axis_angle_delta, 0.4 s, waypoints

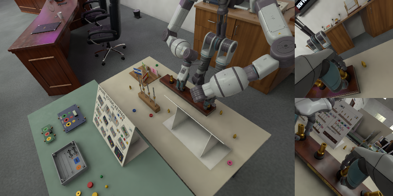R 481 113 59, 6 0 -100, 97 23 6, 21, tips 17 36 152, 34 79 154, 9 76 152. L 476 363 57, -6 -2 -100, 97 23 -6, 33, tips 17 -31 153, 33 -85 155, 9 -84 154. Base. Camera 1161 814 1017, -31 -61 -73, -80 58 -14

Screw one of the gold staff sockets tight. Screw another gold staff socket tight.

right position: 0.0 0.1 0.1; rotation: 0.74 -0.25 -0.62 0.1; gripper: 3.6; thumb: 0.4 -0.7 0.0; index: 0.0 0.6 0.1; middle: 0.0 0.9 0.2
left position: 0.1 0.0 0.1; rotation: 0.55 -0.48 0.68 0.4; gripper: 3.5; thumb: 0.5 0.1 0.1; index: 0.0 0.0 0.0; middle: 0.0 -0.1 0.0
base: 0.0 0.0 0.0
